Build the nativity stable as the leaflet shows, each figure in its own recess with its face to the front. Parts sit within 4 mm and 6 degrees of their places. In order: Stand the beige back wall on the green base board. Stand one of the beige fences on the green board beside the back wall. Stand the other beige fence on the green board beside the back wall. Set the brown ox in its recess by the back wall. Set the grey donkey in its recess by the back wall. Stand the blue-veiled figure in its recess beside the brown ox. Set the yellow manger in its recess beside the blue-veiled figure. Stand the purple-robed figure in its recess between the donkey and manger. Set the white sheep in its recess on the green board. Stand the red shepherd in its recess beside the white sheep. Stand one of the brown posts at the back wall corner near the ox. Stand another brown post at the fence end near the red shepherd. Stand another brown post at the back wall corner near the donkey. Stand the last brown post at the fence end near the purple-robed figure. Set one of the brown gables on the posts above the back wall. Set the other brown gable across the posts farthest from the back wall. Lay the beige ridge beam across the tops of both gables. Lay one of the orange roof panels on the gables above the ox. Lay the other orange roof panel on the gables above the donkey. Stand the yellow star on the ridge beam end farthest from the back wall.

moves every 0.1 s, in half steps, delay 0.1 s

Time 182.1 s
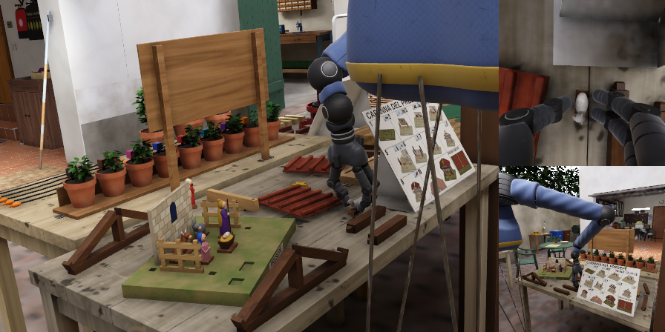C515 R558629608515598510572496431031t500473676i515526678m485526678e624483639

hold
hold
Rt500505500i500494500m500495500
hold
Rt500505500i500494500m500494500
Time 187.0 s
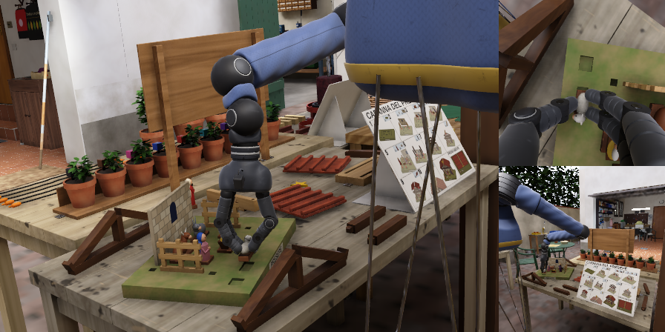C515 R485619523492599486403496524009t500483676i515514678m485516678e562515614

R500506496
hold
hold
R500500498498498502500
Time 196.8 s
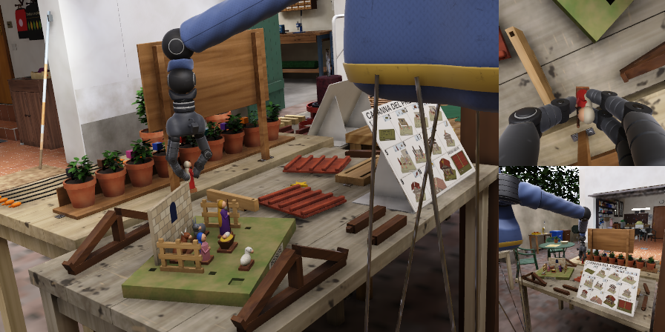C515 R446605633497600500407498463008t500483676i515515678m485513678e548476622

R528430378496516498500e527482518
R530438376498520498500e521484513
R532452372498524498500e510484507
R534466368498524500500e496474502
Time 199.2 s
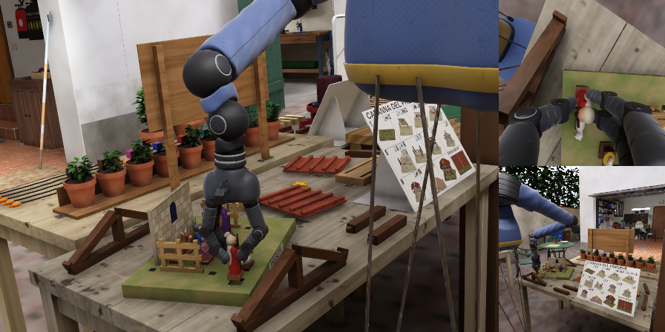C515 R480614506495600503404495529008t500483676i515515678m485513678e523492597

R502500498500502502500
R502502500500504502500
R502502500
R500502500498502500500
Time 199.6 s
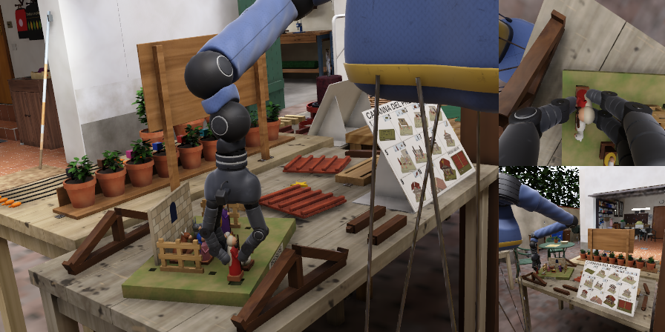C515 R480614507494600503405494530008t500483676i515515678m485513678e524493597

R500504498500502500500
R500506498
R500506496
R500506498
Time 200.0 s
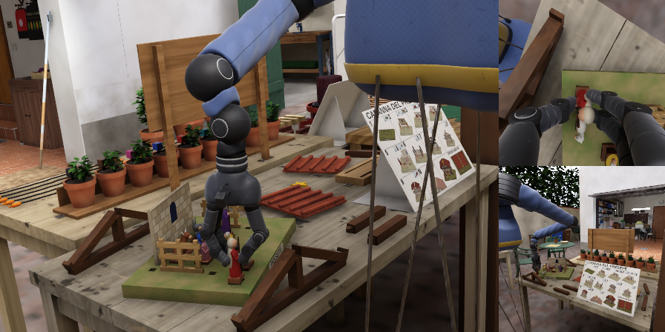C515 R480616507494600503405494531008t500483676i515515678m485513678e524494597

R500508498
R500508498
hold
R500500496
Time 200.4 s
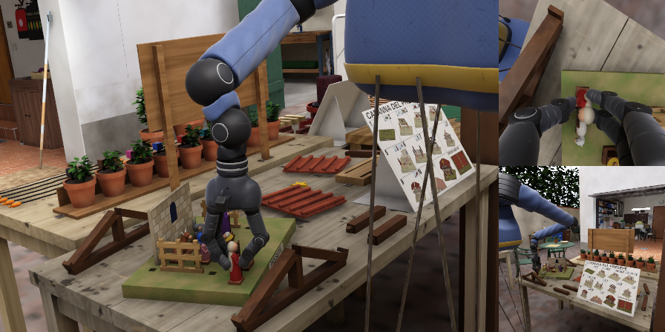C515 R480618507494600503405494531008t500484676i515515678m485513678e524495597

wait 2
R500500498t500510496i500491497m500493498
Rt500503499i500497499m500498499
R500498498t500499500i500501500m500501500
Rt500498500i500502500m500502500
Rt500497500i500503500m500503500
Rt500497500i500504500m500504500
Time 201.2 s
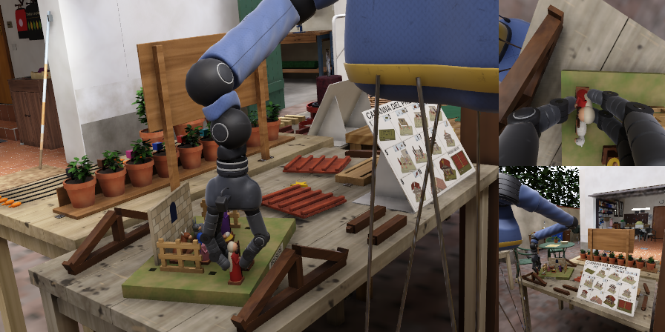C515 R480618507494600503405494531012t500481676i515518678m485515678e525495597

Rt500497500
Rt500499500m500503500
Rt500499500m500503500
hold
Rt500499500
hold
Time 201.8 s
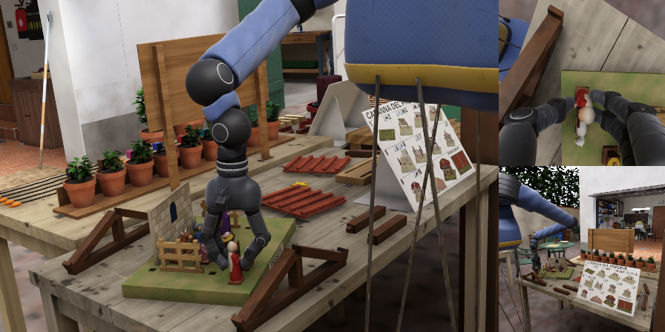C515 R480618507494600503405494531020t500478676i515521678m485521678e525495597

hold
R500474496t500492500i500508500m500508500
R500448496500498500500e495464512
R500420498500488500500m500507500e491442517
R502410500500474500500i500503500e496432524
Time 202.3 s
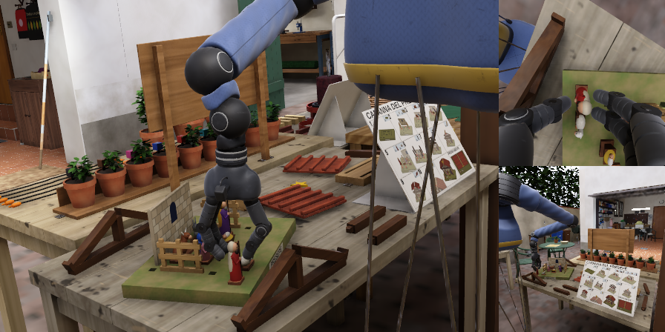C515 R480611507494600502405494530034t500471676i515527678m485527678e524492598

R512420507498458500500t500499500e510438531
R527442518500444500500e525448541
R548466533500440502500e550466555
R567484548498440502500e572472568
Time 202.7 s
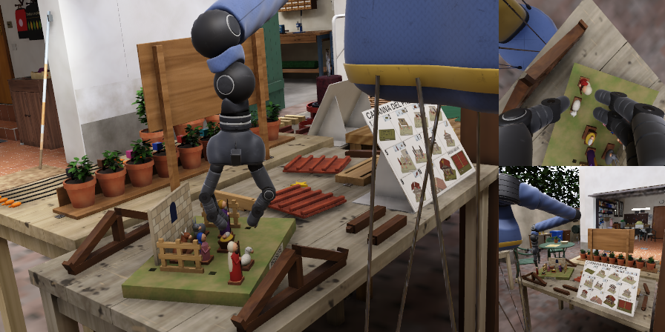C515 R484596510493600500400493497037t500470676i515529678m485529678e525479604

R582498559498444502500
R588502563500446504500
R590508564500448504500
R590512564500448504500e623494570
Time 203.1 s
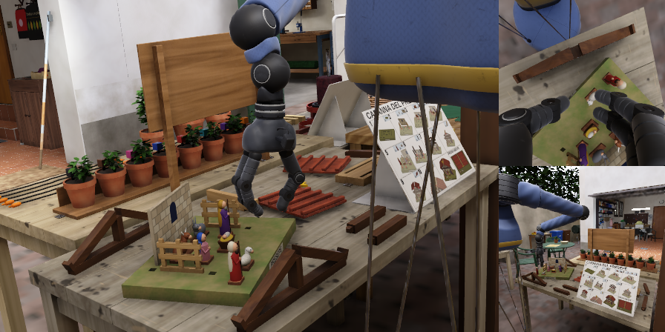C515 R502596522491599496410490457037t500470676i515529678m485529678e542475619

R590514564500448504500e630494566
R590514564500448504500e642498561
R590516564500448506500e652498555
R588516565502446506500e655494550
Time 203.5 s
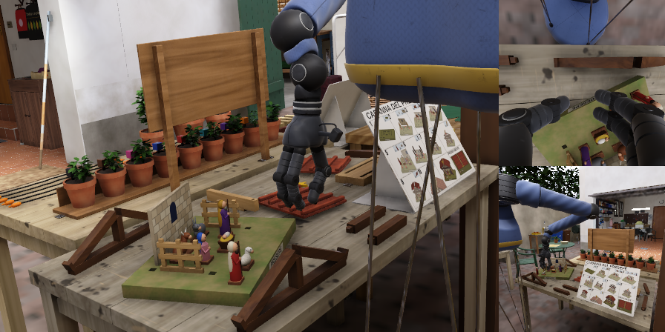C515 R521599536490599492433487427037t500469676i515529678m485529678e569474632

R588518563502446506500e659494540
R586518563503446508500e666494530
R588520563503446508500e672490523
R590520564503448508500e671486511
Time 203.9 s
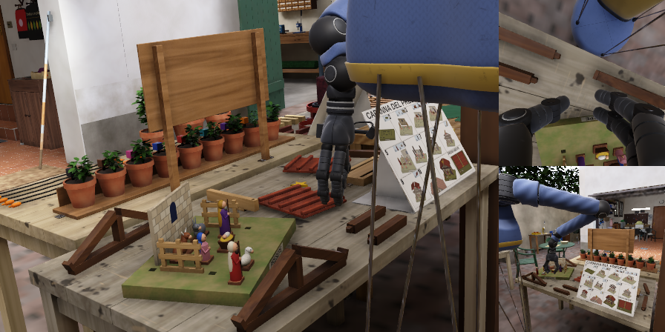C515 R539603550488599489467485407037t500469676i515529678m485529678e601473640

R588518565503448510500e674482501
R590520566503448510500e674480491
R592520566503448510500e667480479
R592520566503448510500e659478472
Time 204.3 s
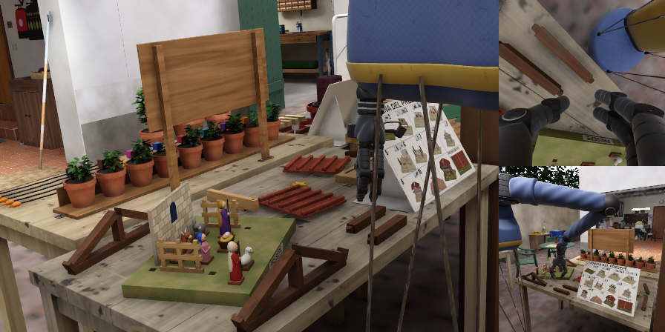C515 R559608564487598485505486401037t500469676i515529678m485529678e635469641

R588522563505446512500e646482465
R580524559505446512500e641502455
R567524548505444512500e627522450
R552524537505446512500
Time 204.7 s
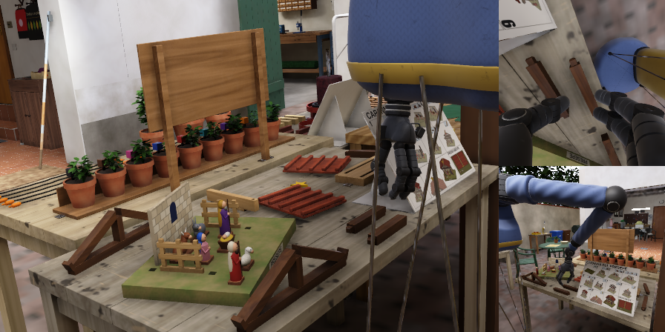C515 R576613577486597481544489411037t500469676i515529678m485529678e666467634

R531524522505450512500
R513524509505458512500
R504528502503470508500
R502530498502482504500
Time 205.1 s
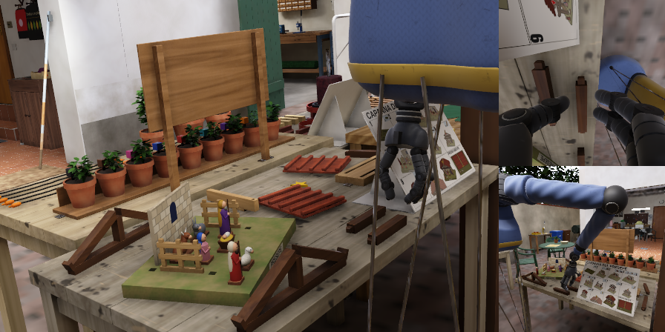C515 R582619581484596478573496432037t500469676i515529678m485529678e677470629

R500520498e500518496
Re512510493
R502496498500500502500
R500496496
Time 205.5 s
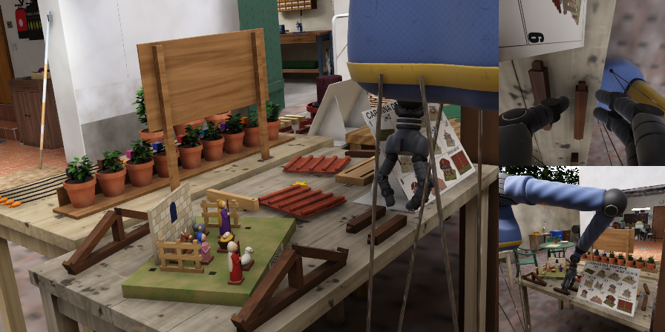C515 R582622581484596478575497434037t500469676i515529678m485529678e677472628

hold
hold
hold
R500520496
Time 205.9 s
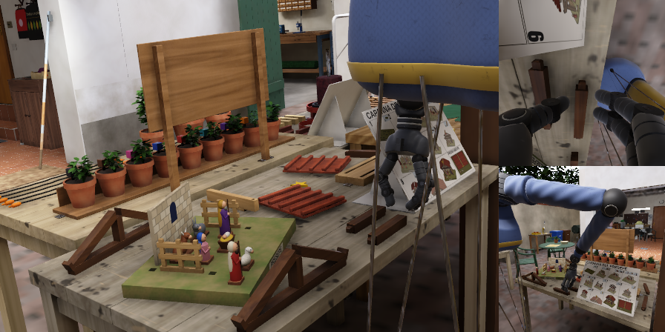C515 R582622581484596478575498434037t500469676i515529678m485529678e677472628

R500540494500500498500
R500544494
R498534498500500500500e482514505
R502518498
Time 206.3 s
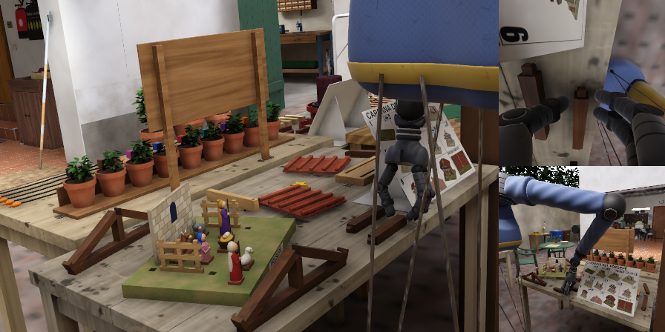C515 R582631581485596477575496434037t500469676i515529678m485529678e673477629

hold
hold
hold
Rt500504500i500496500m500496500
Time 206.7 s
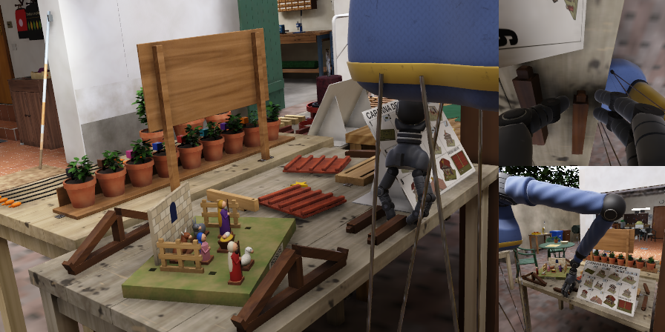C515 R582631580484596477575497434037t500469676i515529678m485529678e673477630

R498498498i500495500m500495500
Rt500504500i500495500m500495500
Rt500504500i500495500m500495500
Rt500504500i500495500m500495500
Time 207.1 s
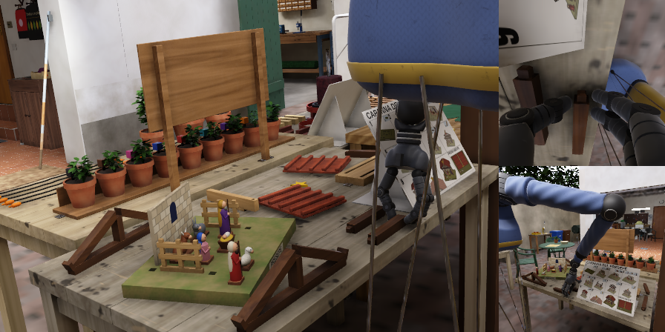C515 R582632580484596477575497434028t500474676i515524678m485524678e672477630

Rt500504500i500495500m500495500
Rt500504500i500495500m500495500
Rt500499500i500495500m500499500
Rt500499500i500495500
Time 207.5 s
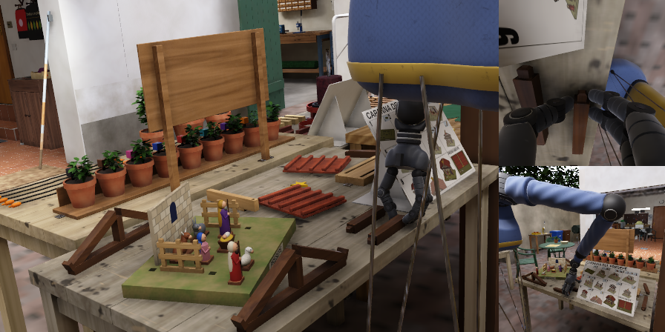C515 R582632580484596477575497434020t500477677i515518678m485521679e672477630

Ri500495500m500500499
Ri500495500
R500498498t500506498i500496498m500495498
Rt500518493i500488494m500486495
Rt500528487i500481491m500478492
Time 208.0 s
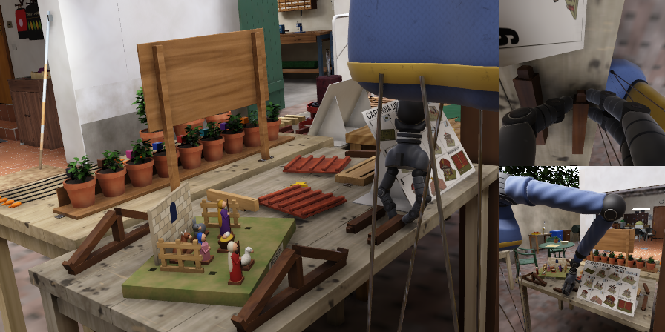C515 R582632580484596477575497434018t500476676i515514678m485520677e672477630

R500496498t500528487i500480491m500478492
R500486498t500522491i500484493m500483494
R500476498t500520492i500485494m500484494
R500468496
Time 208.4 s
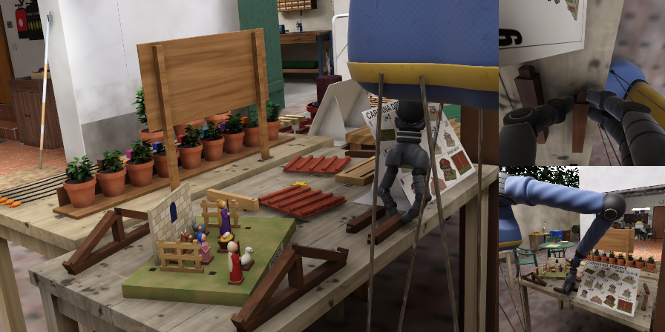C515 R582630581484596477575497434015t500478676i515514677m485519678e673476629

R500468498
R500478498
hold
Rt500523490i500483493m500481493
